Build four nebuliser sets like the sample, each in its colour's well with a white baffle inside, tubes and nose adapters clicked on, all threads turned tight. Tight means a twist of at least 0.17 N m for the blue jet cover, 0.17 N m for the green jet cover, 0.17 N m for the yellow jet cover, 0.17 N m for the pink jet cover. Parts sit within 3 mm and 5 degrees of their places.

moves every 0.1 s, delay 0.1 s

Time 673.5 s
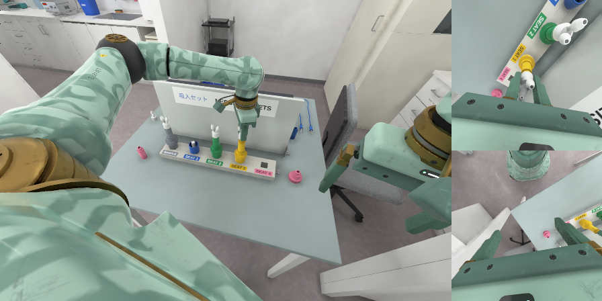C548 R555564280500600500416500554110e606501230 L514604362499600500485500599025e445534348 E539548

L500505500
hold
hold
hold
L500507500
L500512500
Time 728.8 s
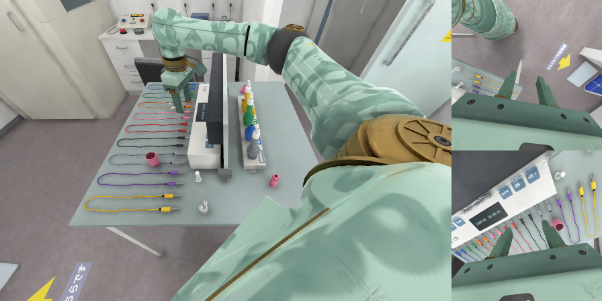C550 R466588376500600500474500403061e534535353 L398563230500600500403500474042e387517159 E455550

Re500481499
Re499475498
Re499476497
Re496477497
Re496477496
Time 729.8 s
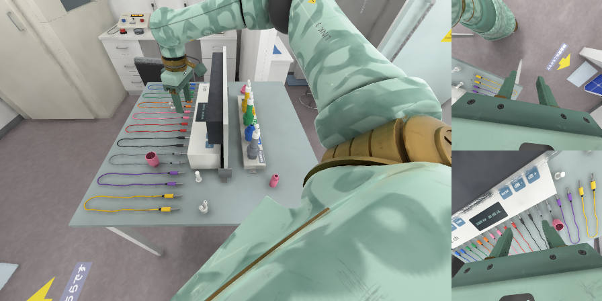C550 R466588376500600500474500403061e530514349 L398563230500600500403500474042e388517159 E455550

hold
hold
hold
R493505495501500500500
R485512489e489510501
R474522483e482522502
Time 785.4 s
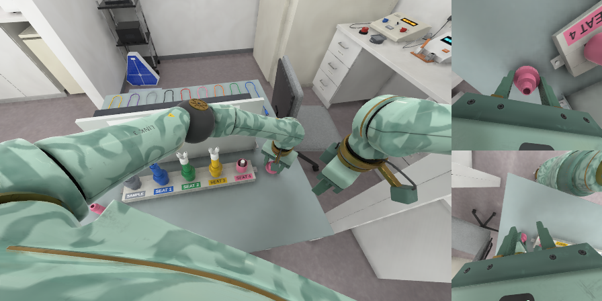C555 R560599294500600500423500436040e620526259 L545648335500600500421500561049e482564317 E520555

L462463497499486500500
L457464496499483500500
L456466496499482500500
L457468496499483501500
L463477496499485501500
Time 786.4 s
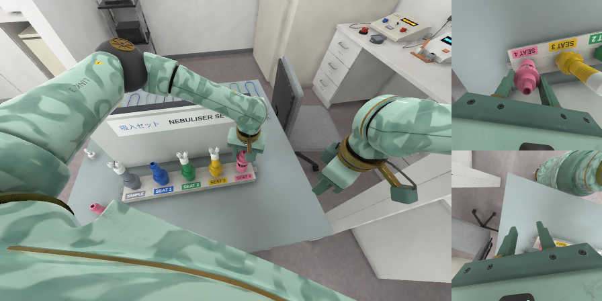C555 R560599294500600500423500436040e620526259 L515629332500600500403500523049e450543333 E520555

hold
L500500499
L500500499
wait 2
L499505499
L499510499500500499500
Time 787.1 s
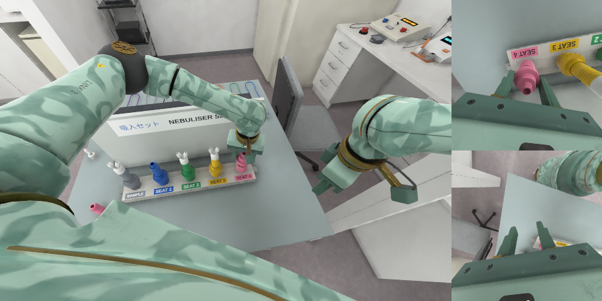C555 R560599294500600500423500436040e620526259 L515630332500600500403500523049e450544333 E520555

L500513500
L500512501
L500511500
L500508499
hold
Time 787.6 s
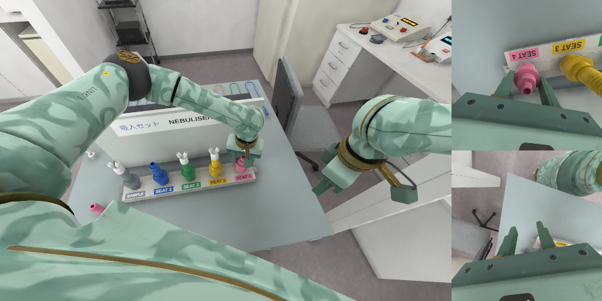C555 R560599294500600500423500436040e620526259 L515636332501600500403501523049e450549332 E520555

hold
hold
hold
L500502500499503499500
L500502500499516500500
L500502499500531500500
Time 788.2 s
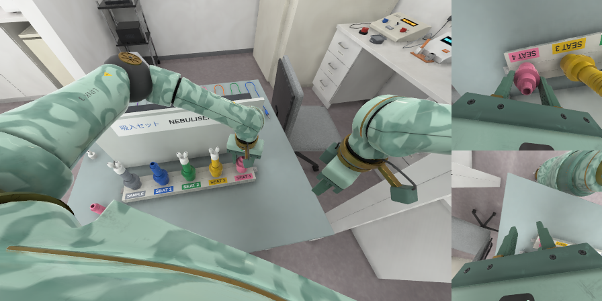C555 R560599294500600500423500436040e620526259 L515636333501600499404501527049e450549333 E520555

L500502499500539500500
L499502499500540499500
L499502499500541499500
L500502499500539500500
L500502499500530500500
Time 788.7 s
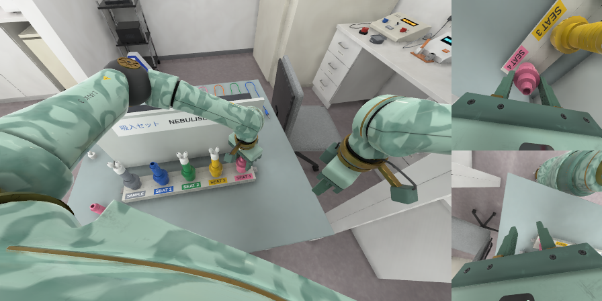C555 R560599294500600500423500436040e620526259 L515636332501600500442501581049e449551332 E520555

L500502499500519500512
L500502499499509500500
L500501500
hold
L499499500500497500500e501496501
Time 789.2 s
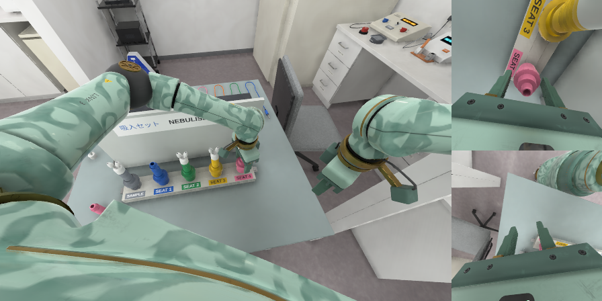C555 R560599294500600500423500436040e620526259 L515637332500600499463501593061e449553332 E520555

L499499500500479500500
L500499500500460500500
L500500499500450500500
L500500499500448500500
L500500499500448500500
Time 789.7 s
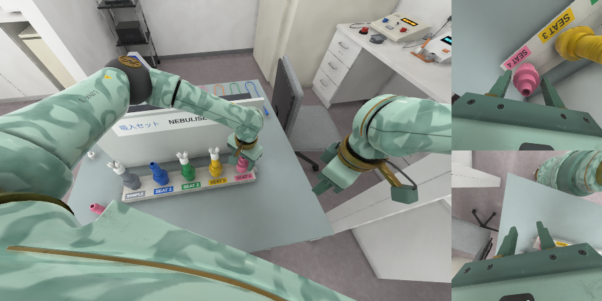C555 R560599294500600500423500436040e620525259 L515637332501600499419501559061e450550332 E520555

L500499500500448500500
L500499500500448499500
L500500500500448499500
L500500500499448500500
L500499500499450500500
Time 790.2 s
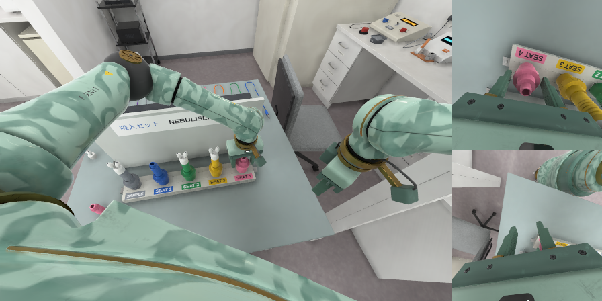C555 R560599294500600500423500436040e620526259 L515637332501600500405501470061e451548333 E520555

L500499500500464500500
L500499499500479500500
L500500499500491500500
hold
hold
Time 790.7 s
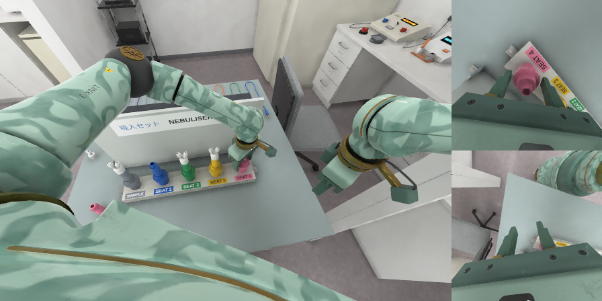C555 R560599294500600500423500436040e620526259 L515637332501600499429500430061e452546333 E520555

L500499500500500500480
hold
hold
hold
L500500499500504500500
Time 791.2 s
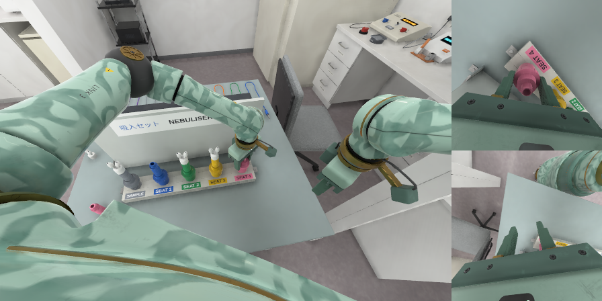C555 R560599294500600500423500436040e620526259 L515637332501600499429500430048e452546333 E520555

L500500499500521500490e500499500
L499500499500540500500
L500500499500550500500
L500500499500552500500
L500500499500552500500
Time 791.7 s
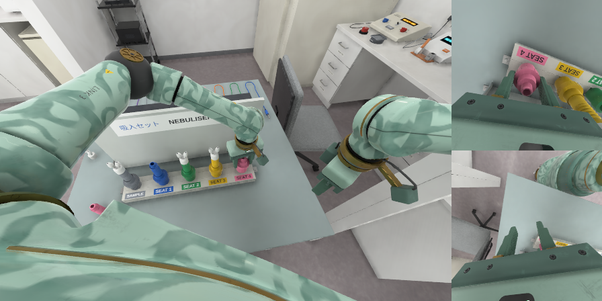C555 R560599294500600500423500436040e620526259 L515637332500600499402500479048e451547333 E520555

L500500499500552500500
L500500499500553500500
L500500499500553499500
L500500499500552499500
L500500499500549500500
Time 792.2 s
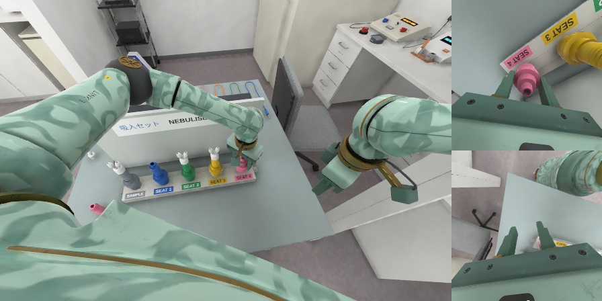C555 R560599294500600500423500436040e620526259 L515637332501600499425501567048e450551332 E520555

L500500499500536500500
L500500499500521500513
L500500499500509500500
hold
hold
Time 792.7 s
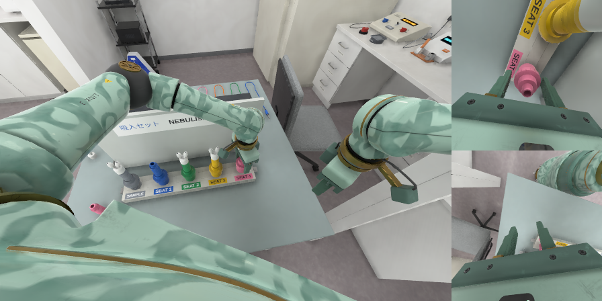C555 R560599294500600500423500436040e620526259 L515637332500600500463501593061e449553332 E520555

L500499500500497499500
L500499500500479499500e502495501
L500500500500460500500
L500500500499450500500
L500500499499448500500
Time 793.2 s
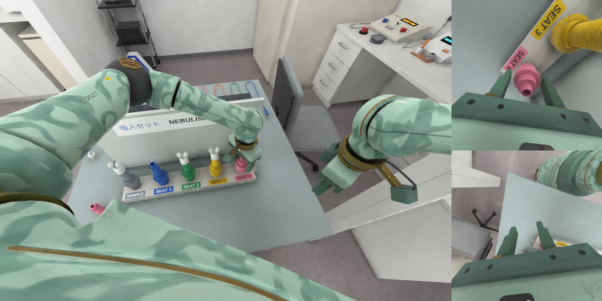C555 R560599294500600500423500436040e620526259 L515638332501600500431501573061e449551332 E520555

L500499500500448500500
L500499500500448500500
L500499499499448500500
L500500499499448500500
L500500500500448500500
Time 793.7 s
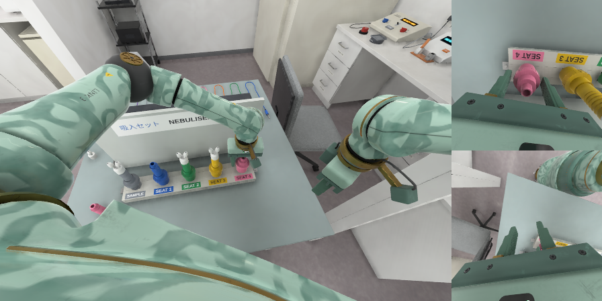C555 R560599294500600500423500436040e620526259 L515637332501600499401500488061e451549332 E520555

L500499500500450500500
L499499499500464500500
L500499499500479500500
L500499500500491500500
hold
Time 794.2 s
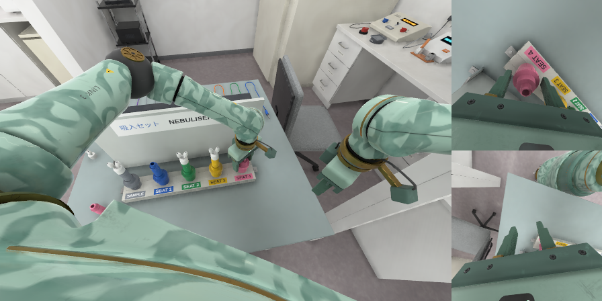C555 R560599294500600500423500436040e620526259 L515637332500600499428500431061e452547333 E520555

hold
L500500499500500500480
hold
hold
hold
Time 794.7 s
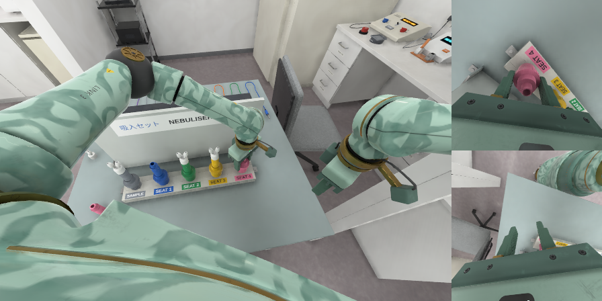C555 R560599294500600500423500436040e620526259 L515637332500600499429500430049e452547333 E520555

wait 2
L500500500500521500500e499500500
L500500500500542500500
L500500499500552500500
L500500499500552500500
L500500499500552499500
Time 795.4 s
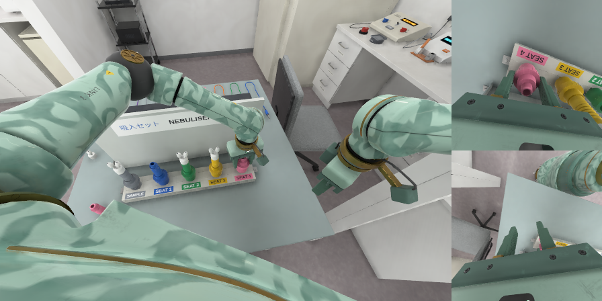C555 R560599294500600500423500436040e620526259 L515637332500600499402500479049e451548332 E520555

L500500499500552499500
L500500499500553500500
L500501499500553500500
L500501499500552500500e498503499
L500501499500549499500
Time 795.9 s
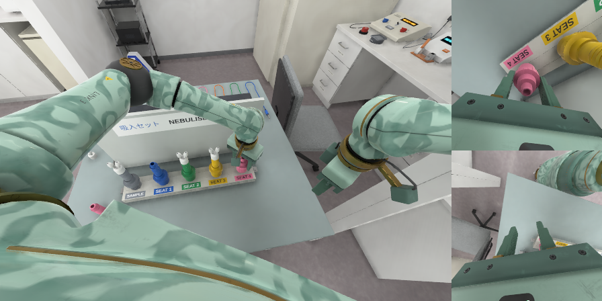C555 R560599294500600500423500436040e620526259 L515638332500600499425501567049e450551332 E520555

L500501499500537499500
L501501499500521500512
L501500499500509500500
L500499500500499500500
L499499500500480499500
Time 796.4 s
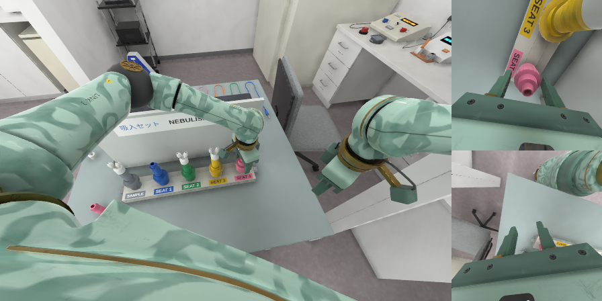C555 R560599294500600500423500436040e620526259 L515638332500600499463501593061e449553332 E520555

L499500500500460500500
L500500500500449500500
L501499500500448500500
L500499499500448500500
L499500499499448500500
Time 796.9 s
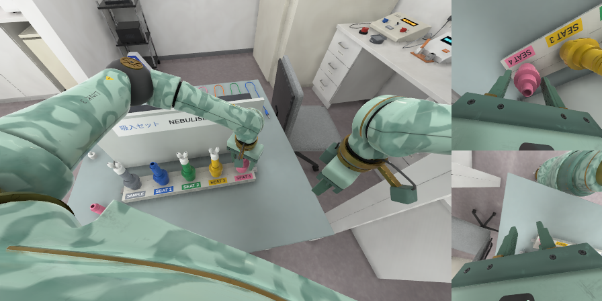C555 R560599294500600500423500436040e620526259 L515638332501600500410501543061e450551332 E520555

L500500500499448499500
L500499500500447499500e504491502
L500499500500448500500
L500499499499451500500
L500499500499464500500
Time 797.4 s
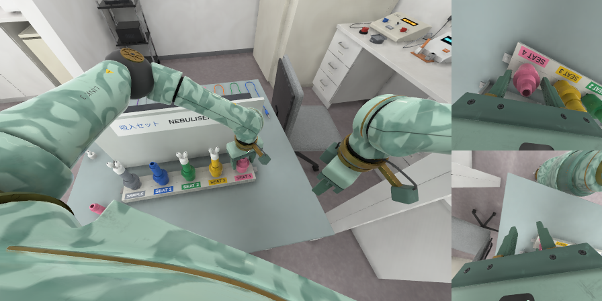C555 R560599294500600500423500436040e620525259 L515638332501600499412500453061e451547333 E520555

L500500500500479500500
L500500500500491500500
hold
hold
L499499499500500500480
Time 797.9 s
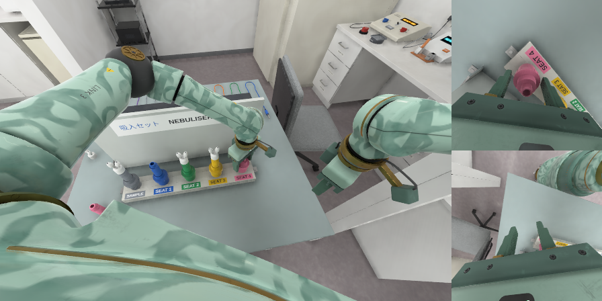C555 R560599294500600500423500436040e620525259 L515638332501600499429500430061e452546333 E520555

hold
hold
hold
L500500499500504500500
L500500499501521500490
L500500499501540500500
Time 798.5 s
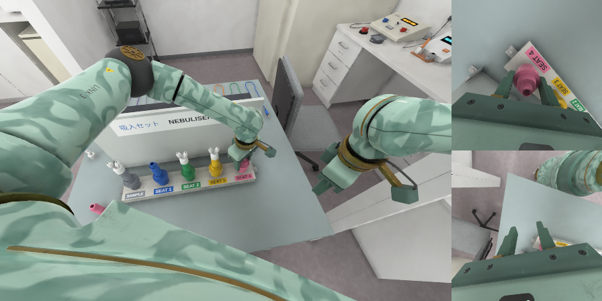C555 R560599294500600500423500436040e620525259 L515638332501600499427500431049e452546333 E520555

L500500500500550500500
L500500500500552500500
L500500500500552500500
L500500500501552500500
L500500500501552500500
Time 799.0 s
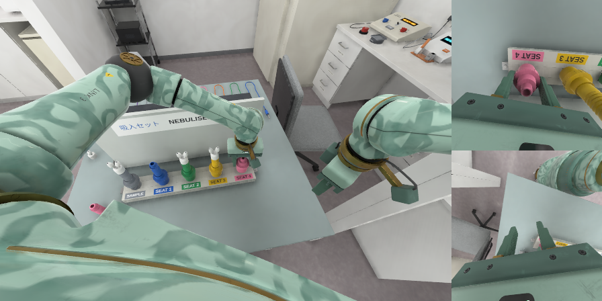C555 R560599294500600500423500436040e620525259 L515638332501600499400501507049e450549332 E520555

L500500500501552500500
L500500500500553500500
L500500500500550499500
L500500499501536499500
L501500499501521500512e501499500
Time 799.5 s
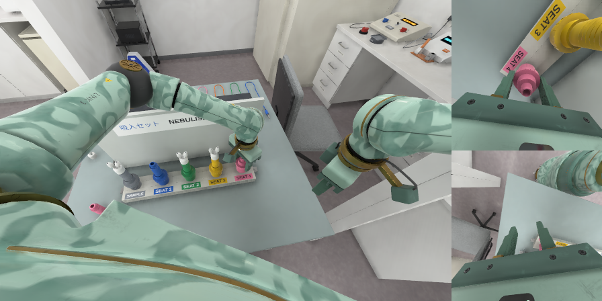C555 R560599294500600500423500436040e620525259 L515638332500600499446501584049e449552332 E520555

L501500499500509500500
hold
hold
L499500500500497500500
L500500500500480500500
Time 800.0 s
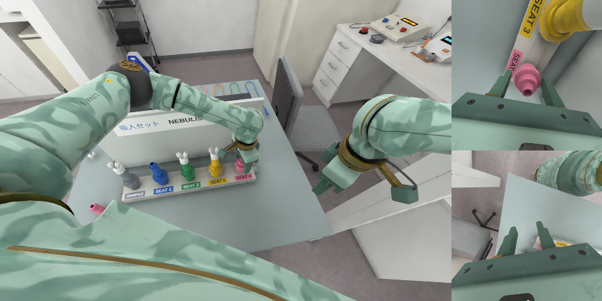C555 R560599294500600500423500436040e620525259 L515638332501600499463501593061e449552332 E520555

L500500500500460500500
L500499500500450500500
L500499499500449500500
L500499499499449500500
L500500499499448500500
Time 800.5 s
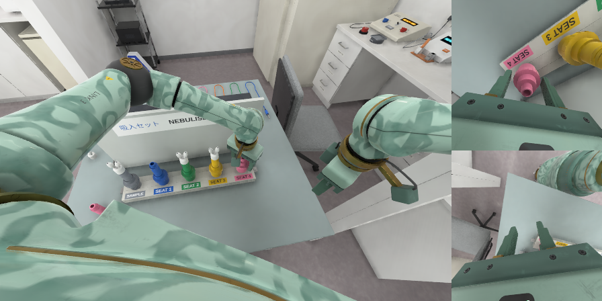C555 R560599294500600500423500436040e620525259 L515638332500600500414501552061e450551332 E520555

L500499500500448500500
L500499500500451500500
L499500500500464500500
L500500500500479499500
L500499500500491499500
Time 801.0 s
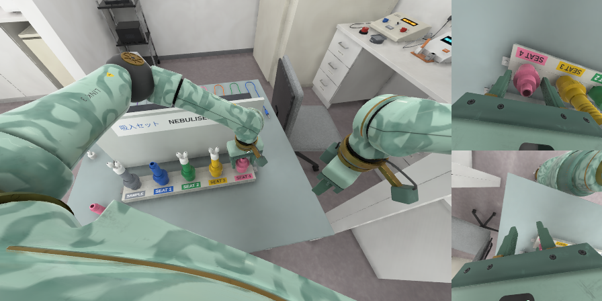C555 R560599294500600500423500436040e620525259 L515638332500600499405500470061e451549332 E520555

hold
hold
L500500499500501500480
hold
hold
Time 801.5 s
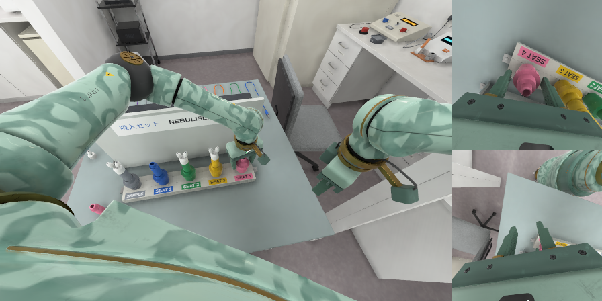C555 R560599294500600500423500436040e620525259 L515638332501600499407501463049e451549332 E520555

hold
hold
L500500500500500500490
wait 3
L500500499500517500500
L500500499501535500500e500500500
L500500499501544500500
L500500500500544500500
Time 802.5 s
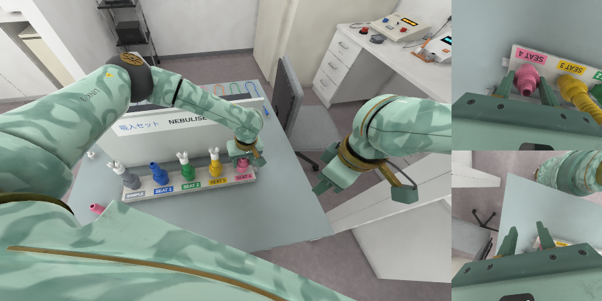C555 R560599294500600500423500436040e620525259 L515638332501600499401501486048e451549332 E520555

L500500500500544500500
L500500500500544500500
L500500500501545500500
L500500500501543500500
L500500499501532500500
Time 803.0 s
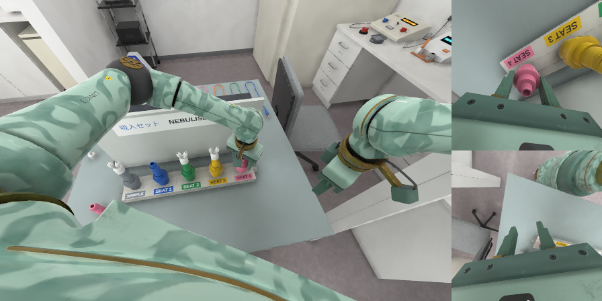C555 R560599294500600500423500436040e620525259 L515638332500600499421501561048e450551332 E520555

L500500499500519500513
hold
L500500499500502499500
hold
L500500499500500500500
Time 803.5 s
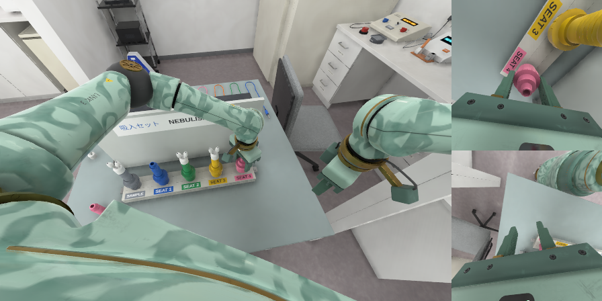C555 R560599294500600500423500436040e620525259 L515638332501600499444501583048e449552332 E520555

hold
L500500500500497500500
L500500500500480500500
L500500500500461500500
L500499500500450500500
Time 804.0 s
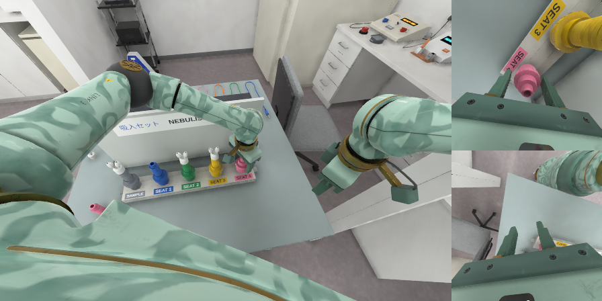C555 R560599294500600500423500436040e620525259 L515638332500600499436501576061e449552332 E520555

L500499500500448500500
L500499500500448500500
L500499500500449499500e503492501
L500499500499449499500
L500500499499451500500
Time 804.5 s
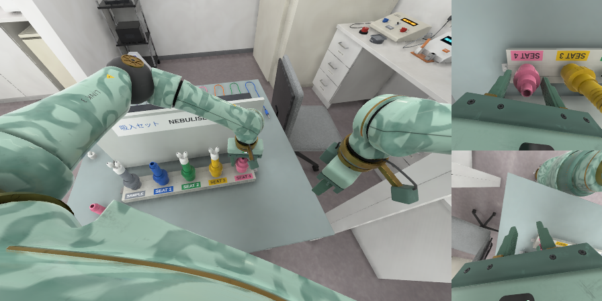C555 R560599294500600500423500436040e620525259 L515638332501600500400501496061e451549332 E520555

L500500499500464500500
L500500500500479500500
L500499500500491500500
hold
hold
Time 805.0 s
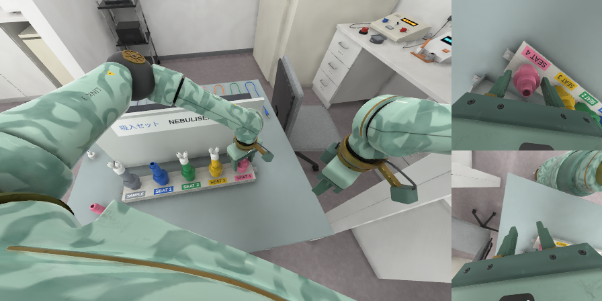C555 R560599294500600500423500436040e620526259 L515639332501600499417500444061e452548332 E520555

L500500499500501500480
hold
hold
hold
L499500500500503500500
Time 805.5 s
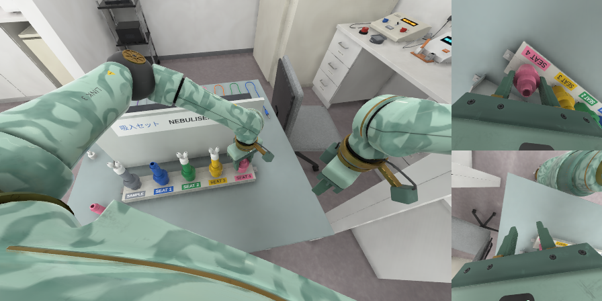C555 R560599294500600500423500436040e620526259 L515638332500600499417500445048e452548332 E520555

L499500500500520500500
L499500500500539500490
L500500500500550500500
L500500500501552500500
L500500500501552500500
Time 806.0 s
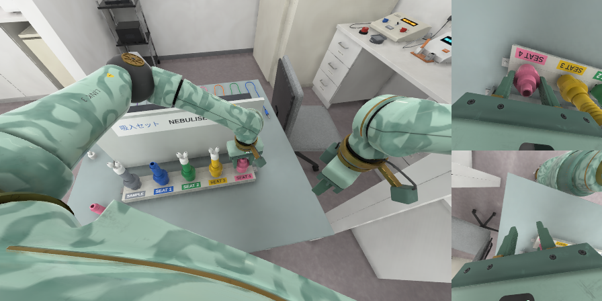C555 R560599294500600500423500436040e620526259 L515639332501600499401500488048e451549332 E520555

L500500500501552500500
L500500500500552500500
L500500500500550500500e499502500
L500500499500537499500
L500500499500522499500
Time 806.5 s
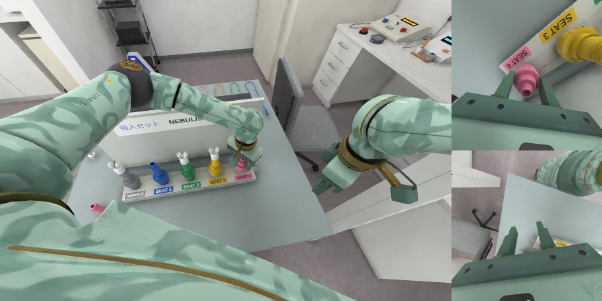C555 R560599294500600500423500436040e620526259 L515639332500600499430501571048e450552332 E520555

L500500499500510500500
hold
hold
L500500499500494500500
L500500499500488500513
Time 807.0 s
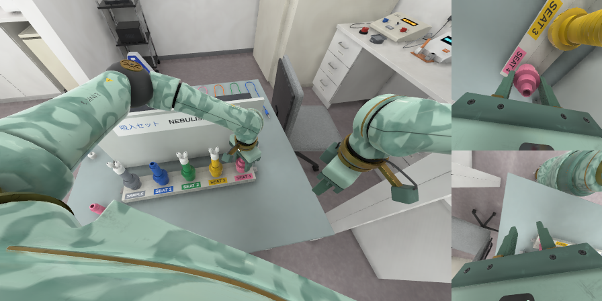C555 R560599294500600500423500436040e620525259 L515638332500600499444501583048e450552332 E520555

L500500499500489500500
hold
L500500500
hold
hold
hold
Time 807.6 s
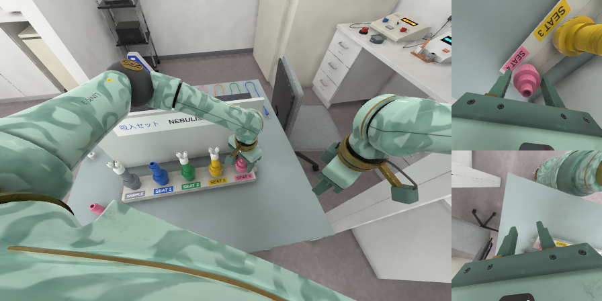C555 R560599294500600500423500436040e620525259 L515639332500600499434501575061e450552332 E520555

L500490500
L499478500
L497462500
L492452500500499500500
L481450502500497500500
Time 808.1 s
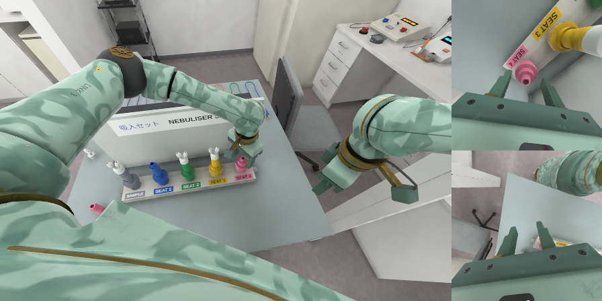C555 R560599294500600500423500436040e620525259 L514628332501600500434501575061e448547333 E520555

L470454503500495500497
L462459502500494500500
L457464500499494501497
L453469498499494501500
L449475495500494501500
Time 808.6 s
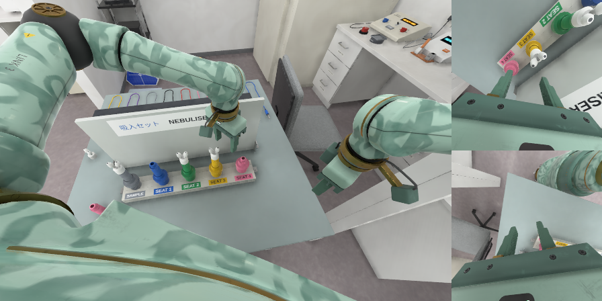C555 R560599294500600500423500436040e620525259 L497606333501600500428501569056e430531333 E520555

L447482491500494501500
L445487487499494501497
L445491486499494501500
L444494485499495501500
L444497485
